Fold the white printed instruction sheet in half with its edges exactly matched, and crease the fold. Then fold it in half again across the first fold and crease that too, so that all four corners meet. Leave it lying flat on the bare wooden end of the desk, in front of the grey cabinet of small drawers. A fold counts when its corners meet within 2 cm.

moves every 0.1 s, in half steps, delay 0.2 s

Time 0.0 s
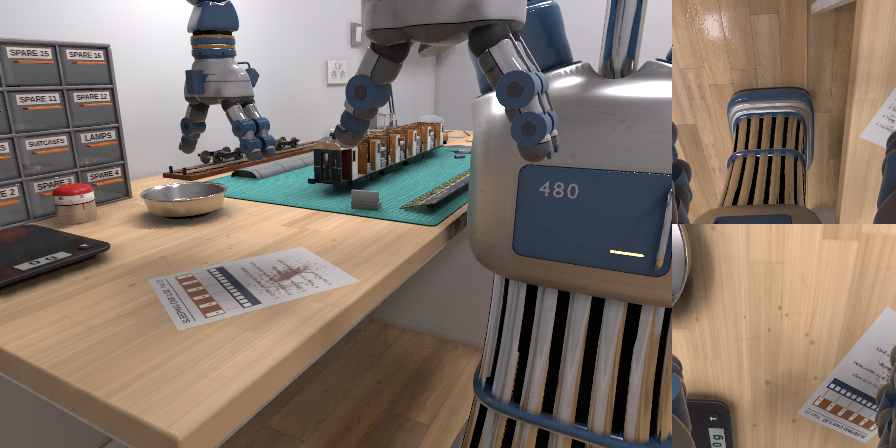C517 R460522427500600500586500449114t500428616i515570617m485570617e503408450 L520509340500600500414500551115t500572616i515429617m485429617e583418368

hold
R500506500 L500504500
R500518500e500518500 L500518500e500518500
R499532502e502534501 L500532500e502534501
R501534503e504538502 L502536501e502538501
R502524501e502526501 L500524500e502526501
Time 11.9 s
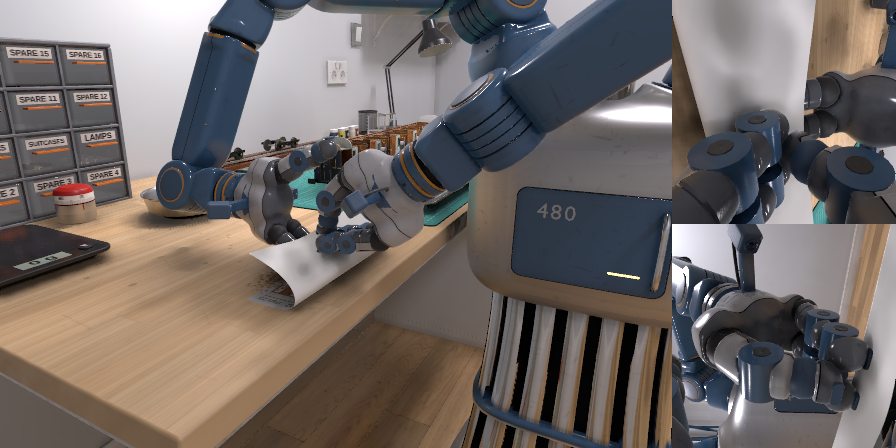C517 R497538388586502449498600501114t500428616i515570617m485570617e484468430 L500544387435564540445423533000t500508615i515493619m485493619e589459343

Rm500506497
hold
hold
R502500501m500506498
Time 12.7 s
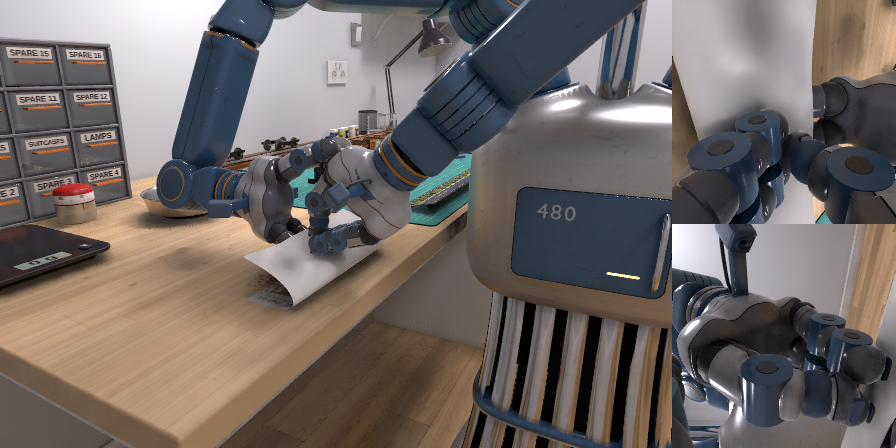C517 R498537388586502449498600501114t500428616i515573616m485572617e484467430 L499544388437568538442427535000t500508615i515493619m485493619e587456345

Ri500498501
Ri500496502m500499500
Rm500497501
Rm500496502
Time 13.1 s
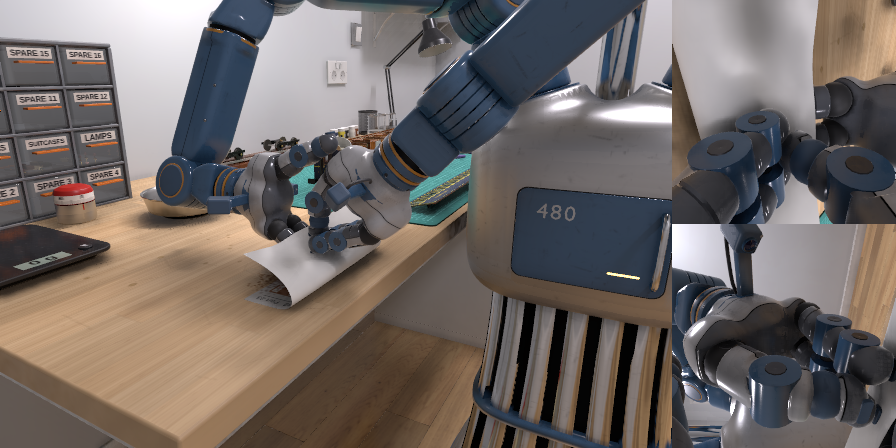C517 R497536388586502449498600501114t500428616i515573616m485575615e484466430 L499544388437568538442427535000t500508615i515493619m485494619e587456345

hold
R496498503i500498501
R489498508
R477498516
R462500524
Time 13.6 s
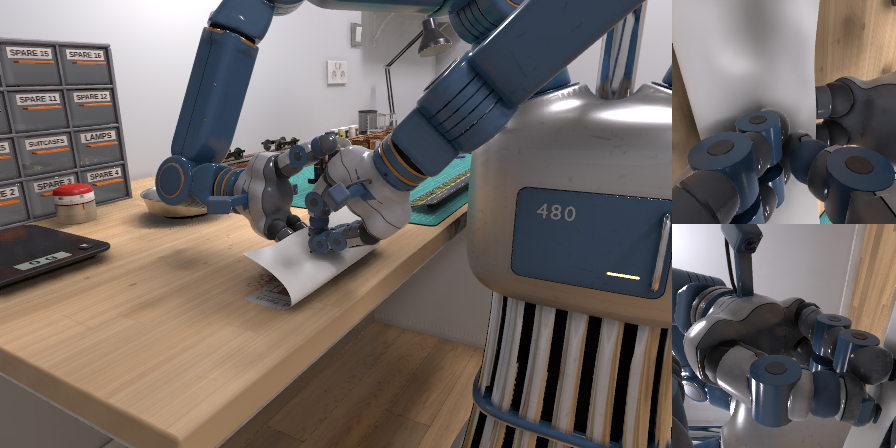C517 R497536389586502449498600501114t500428616i515571617m485571617e484467431 L499544388437568538442427535000t500508615i515494619m485494619e587456345

R453498529
R447496532502500501500e493518532
R452492530503500504500e492514531
R462486524504500506500e493500528
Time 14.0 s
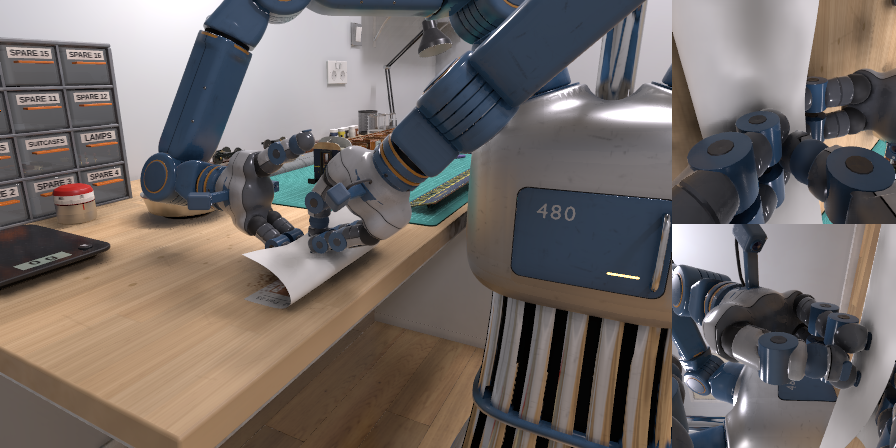C517 R488536394586503449498600501114t500428616i515570617m485571617e482471436 L499544388437568538442427535000t500508615i515494619m485494619e587456345

R476484513504500506500e496490522
R491492505
R499498502
hold
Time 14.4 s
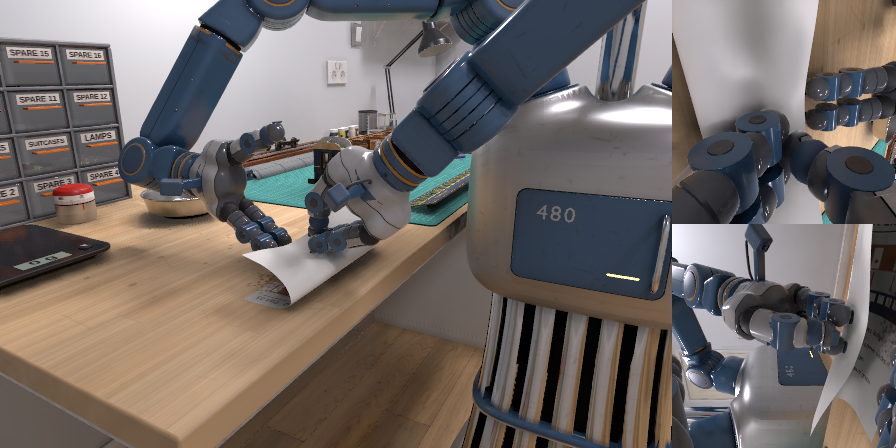C517 R481533398586507449494600504114t500428616i515570617m485571617e481470440 L499544388437568538442427535000t500508615i515494619m485494619e587456345

hold
L499510502494500490500
L498520504487500481500
L494524504486500478500
L496526503488500479500
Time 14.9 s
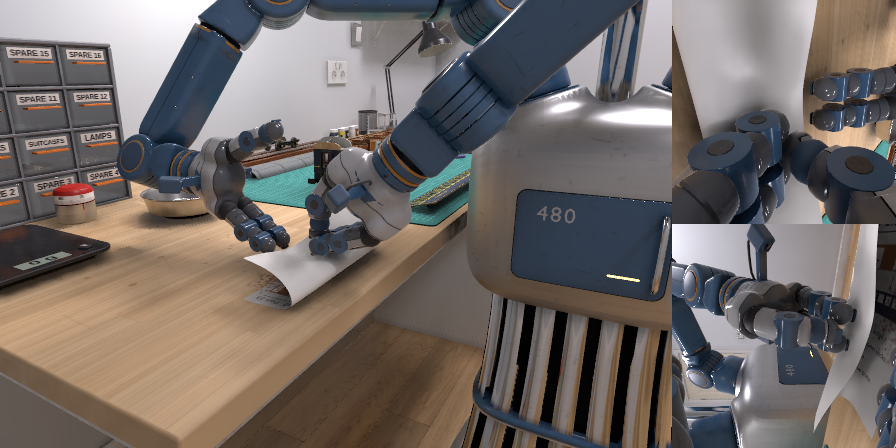C517 R481533398586507449494600504114t500428616i515570617m485571617e481470440 L498546388441572536438431537000t500508615i515494619m485494619e581451352

L497524501490500484500
L496520503492500489500
L499512502495500493500
hold
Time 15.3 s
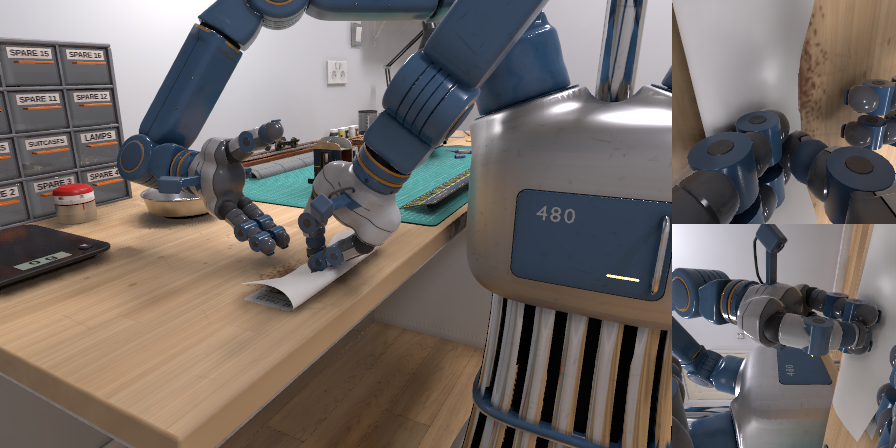C517 R481533398586507449494600504114t500428616i515570617m485571617e481470440 L497551388452582529429443542000t500508615i515494619m485494619e572447366

Lt500495500i500503499m500503499
Lt500495499
Lt500495499
Lt500495498i500503498m500503498
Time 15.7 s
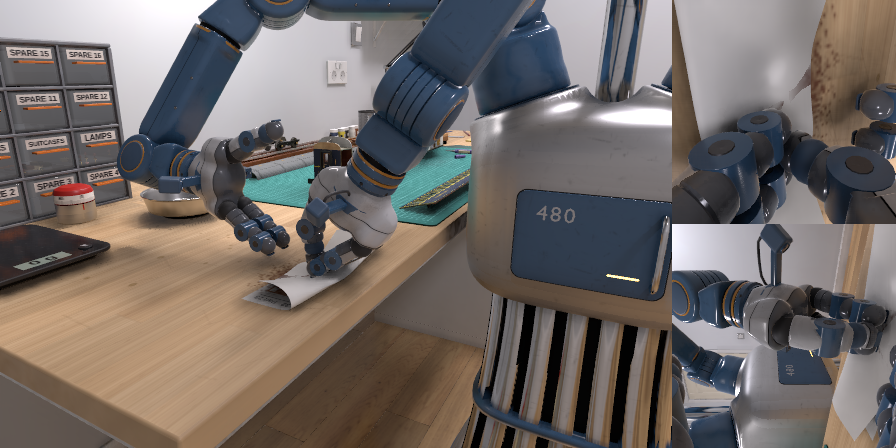C517 R481533398586507449494600504114t500428616i515570617m485571617e481470440 L497552388453584528428446543000t500507616i515495618m485495618e571446368

R506486505501500503500
R516464512503500508500
R539456516506500512500
R567464517506500510500
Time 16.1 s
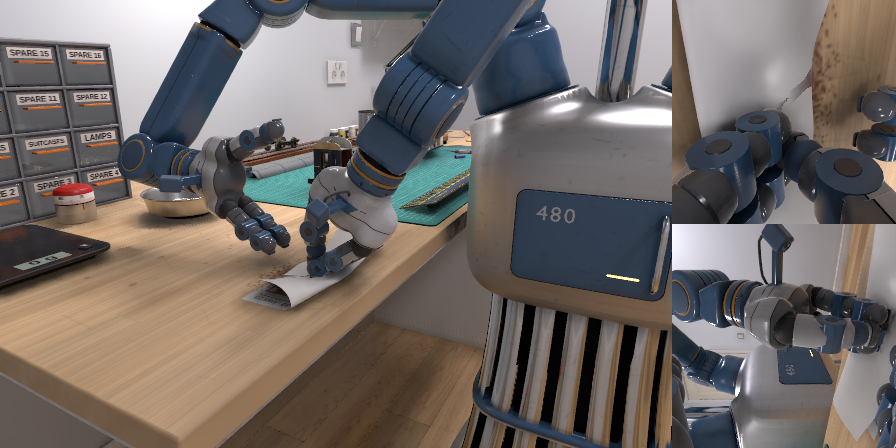C517 R482531399585509449493600505114t500428616i515570617m485571617e482463441 L497552388453584528428446543000t500505616i515494618m485494618e571446368

R585480512504500506500 Lm500504498
R592498507503498504500
R579518502503498504500
R555536497
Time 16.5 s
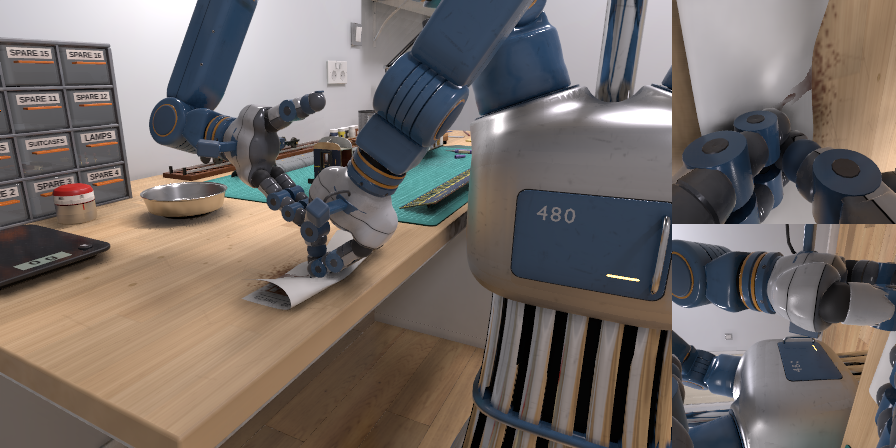C517 R497525402584516449486599508114t500428616i515570617m485571617e485447442 L497552388453584528428446543000t500505616i516494618m485494618e571446368

R533544496
R520542494
R517534493
R512528493
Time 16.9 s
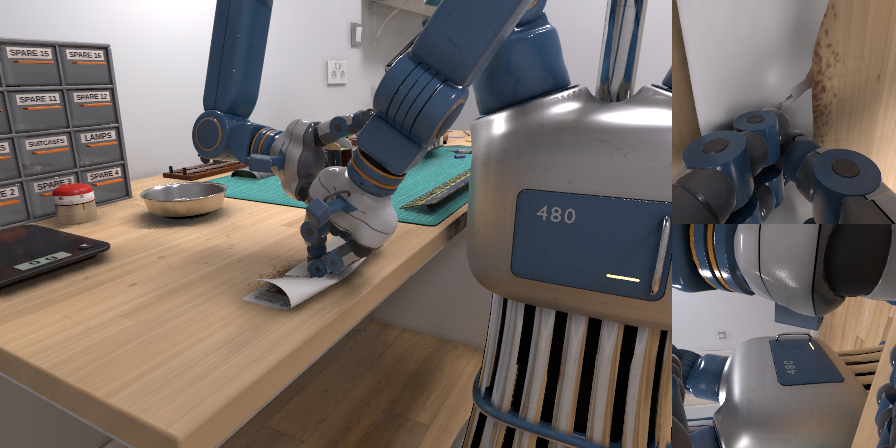C517 R508532401585517450485598509114t500428616i515570617m485571617e484451441 L497552388453584528428446543000t500505616i516494618m485494618e571446368

R507520495
hold
Ri500501499
R503502499i500502499
